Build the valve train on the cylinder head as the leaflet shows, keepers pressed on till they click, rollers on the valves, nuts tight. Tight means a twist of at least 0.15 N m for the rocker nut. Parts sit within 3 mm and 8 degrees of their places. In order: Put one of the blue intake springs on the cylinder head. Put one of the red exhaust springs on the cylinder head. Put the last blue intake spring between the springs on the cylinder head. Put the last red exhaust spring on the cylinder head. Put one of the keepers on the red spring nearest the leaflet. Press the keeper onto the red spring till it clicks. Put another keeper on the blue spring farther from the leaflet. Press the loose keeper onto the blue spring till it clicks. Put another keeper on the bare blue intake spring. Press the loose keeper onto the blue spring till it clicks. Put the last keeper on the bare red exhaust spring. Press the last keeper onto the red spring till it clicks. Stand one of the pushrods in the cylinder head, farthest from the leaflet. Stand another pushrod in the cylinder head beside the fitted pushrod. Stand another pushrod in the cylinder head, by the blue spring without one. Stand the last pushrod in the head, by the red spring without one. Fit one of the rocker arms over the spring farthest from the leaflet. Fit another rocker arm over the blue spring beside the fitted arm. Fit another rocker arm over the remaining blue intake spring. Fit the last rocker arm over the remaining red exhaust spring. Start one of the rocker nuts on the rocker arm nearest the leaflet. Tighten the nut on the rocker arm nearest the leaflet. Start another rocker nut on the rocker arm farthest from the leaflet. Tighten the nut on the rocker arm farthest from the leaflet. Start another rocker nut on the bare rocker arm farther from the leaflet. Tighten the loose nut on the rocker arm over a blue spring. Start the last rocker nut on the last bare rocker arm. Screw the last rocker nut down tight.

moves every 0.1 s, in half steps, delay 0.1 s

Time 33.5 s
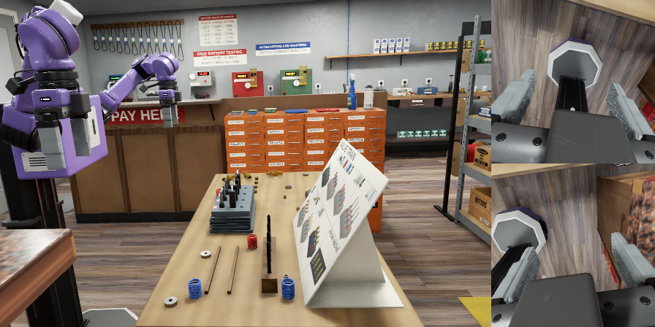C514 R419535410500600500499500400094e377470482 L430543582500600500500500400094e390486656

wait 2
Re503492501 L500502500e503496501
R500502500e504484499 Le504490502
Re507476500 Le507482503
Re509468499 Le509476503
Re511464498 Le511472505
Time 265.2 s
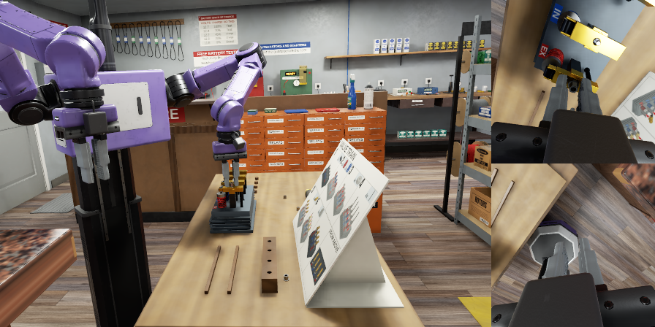C514 R431543405500600500431500428018e363465447 L487580503500600500593500538017e506485574

L500500500499360498500
L500500500499360498500e478458481
L500498500500360500500
L500498500500360500500
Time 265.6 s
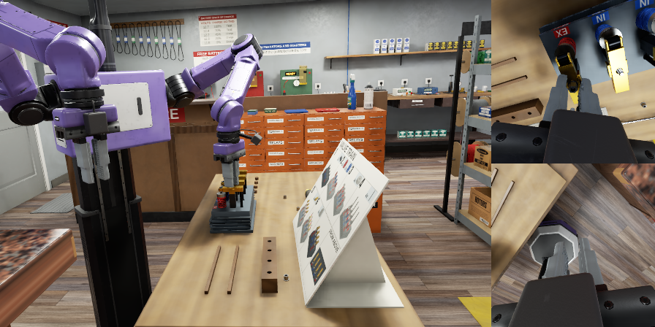C514 R431543405500600500431500428018e363465447 L487580503500600500537500593017e503478571

L500498500500360500500e469456473
L500500500500360500500
L500500500500360500500
L500500500500362500500
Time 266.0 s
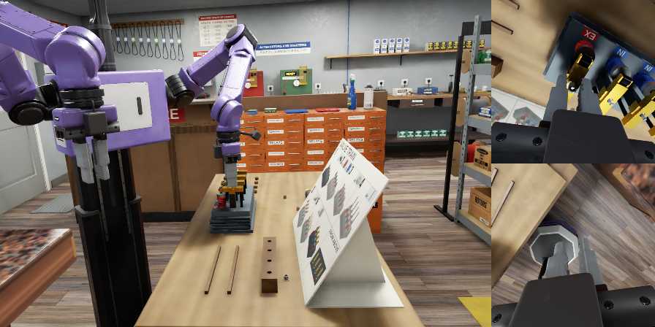C514 R431543405500600500431500428018e363465447 L487580503500600500458500591017e497471567

L500498500500362500500e452456462
L500498500500362500500
L500500500501360502500
L500500500501360502500
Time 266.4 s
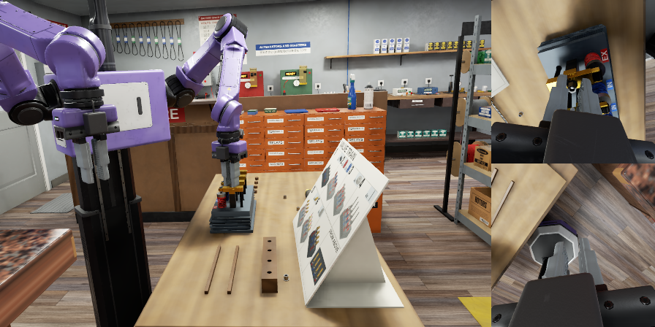C514 R431543405500600500431500428018e363465447 L487580503500600500410500543017e491465562

L500500500500360500500
L500498500500360500500e441472460
L500498500500362500500
L500498500500362500500
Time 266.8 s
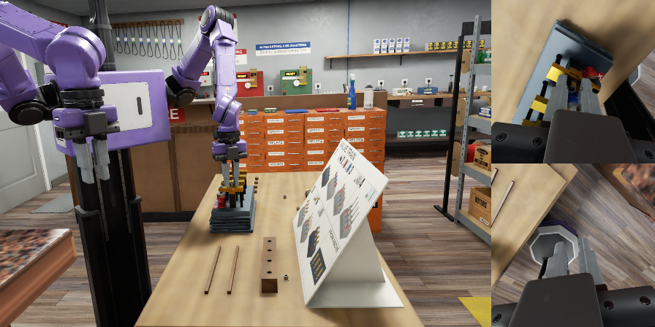C514 R431543405500600500431500428018e363465447 L487580503500600500411500455017e479458553

L501500502500362500500
L500500500500360500500
L500500500500360500500
L500500500500386500500
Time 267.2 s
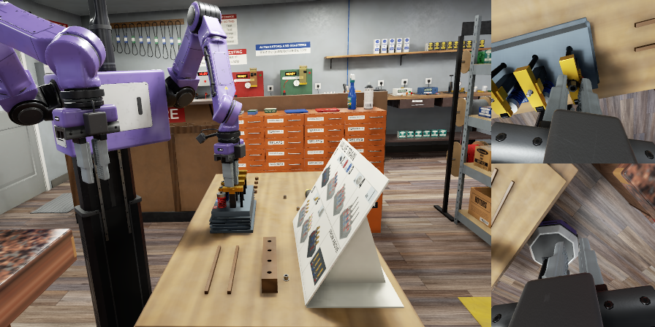C514 R431543405500600500431500428018e363465447 L487580503500600500471500404017e468455546

L502500499500428500500
hold
hold
L501500502500500500483
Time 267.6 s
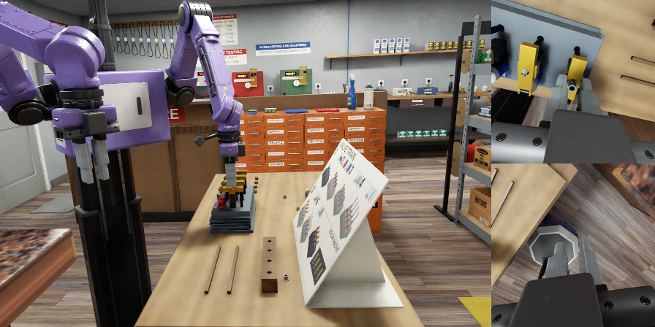C514 R431543405500600500431500428018e363465447 L488580503500600500503500400017e465455544

hold
hold
hold
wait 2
L498500501500544500500e523502516
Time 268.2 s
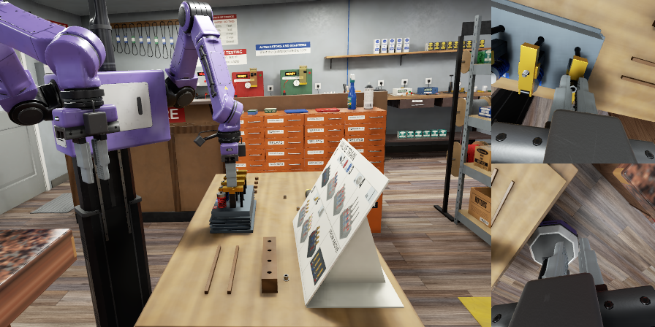C514 R431543405500600500431500428018e363465447 L488580503500600500502500400009e465455544

L498500501500590500500
L498500501500626500500
L498500501500638500500
L498500501500640500500
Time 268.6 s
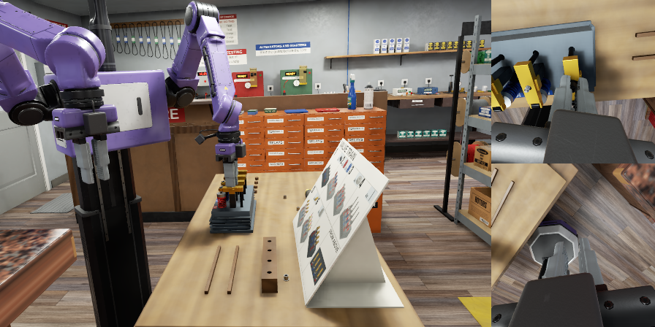C514 R432543405500600500431500428018e363465447 L488580503501600500447500415009e472456548

L498500501501640502500
L498500501501640502500e569526545
L498500501501640502500
L498500501501640502500
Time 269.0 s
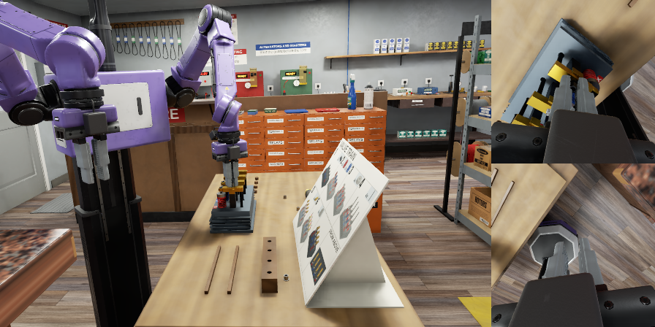C514 R432543405500600500431500428018e363465447 L488580503500600500402501481009e482459555

L498500501498640501500
L498500501498640501500
L498500501498640501500e559546544
L498500501500640500500
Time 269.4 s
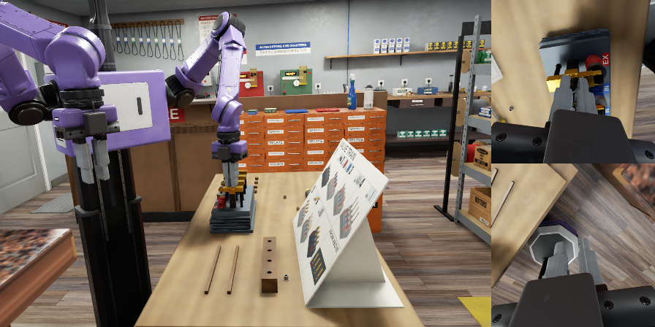C514 R431543405500600500431500428018e363465447 L488580503500600500418500558009e492465562

L498500501500640500500
L498500501500638500500e546552536
L500500500500638500500
L500500500501640502500
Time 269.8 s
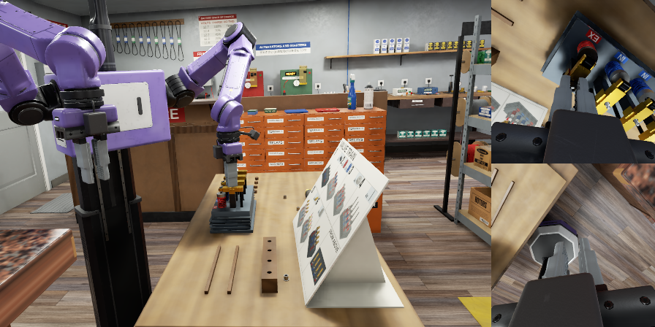C514 R432543405500600500431500428018e363465447 L488580503500600500485500599009e500473568

L500500500501640502500e534550528
L500500500500640500500
L500500500498640501500
L500500500498640501500
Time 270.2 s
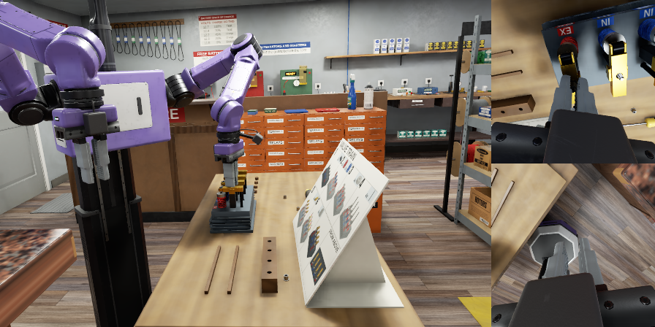C514 R431543405500600500431500428018e363465447 L488580503500600500561500579009e504481572

L500500500498640501500e521544520
L500500500500640500500
L500500500500640500500
L500500500500640500500e514536517
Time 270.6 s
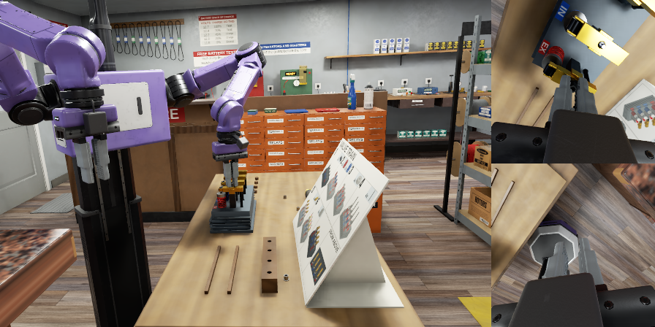C514 R432543405500600500431500428018e363465447 L488580503500600500599500511009e507487575

L500500500500632500500
L500500500500596500500
hold
hold
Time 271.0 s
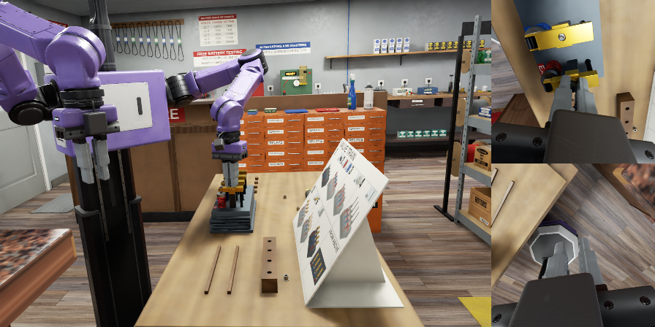C514 R431543405500600500431500428018e363465447 L488580503501600500588500452009e509492577

hold
hold
L498500501501500502510
L498500501501500502508
hold
